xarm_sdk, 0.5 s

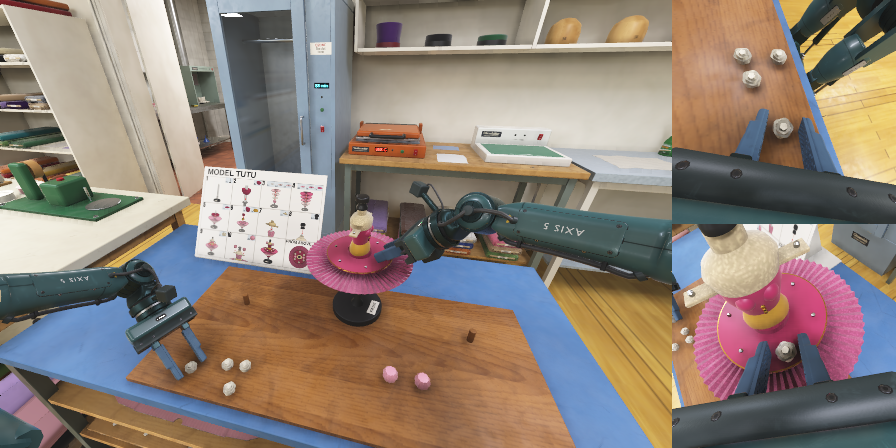R 595 69 198, 25 70 -67, 94 -34 0, 32. L 339 403 28, -25 -70 -67, -94 33 0, 36. Base. Camera 116 28 527, 83 27 -49, 30 -95 0
right.set_servo_cartesian([595.2, 68.6, 198.1, 180.0, -48.0, 70.1])
right.set_gripper_position(249)
left.set_servo_cartesian([339.2, 403.3, 27.7, 179.8, -47.8, -109.1])
left.set_gripper_position(279)
base.move(0.0, 0.0, 0.0)

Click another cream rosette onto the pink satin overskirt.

right.set_servo_cartesian([558.3, -2.0, 204.4, 180.3, -47.6, 77.7])
right.set_gripper_position(327)
left.set_servo_cartesian([339.2, 403.3, 25.7, 179.8, -47.8, -109.1])
left.set_gripper_position(10)
base.move(-0.1, 0.0, 0.0)
